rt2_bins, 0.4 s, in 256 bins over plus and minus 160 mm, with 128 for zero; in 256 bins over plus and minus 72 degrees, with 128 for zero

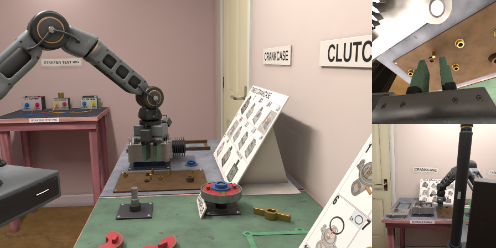R 379 391 59, 0 0 -100, 100 8 0, 22. Base. Camera 886 -582 354, -36 91 -17, 93 37 -2

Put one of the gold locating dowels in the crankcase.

0 128 128 124 128 128 128 195 128 128 128
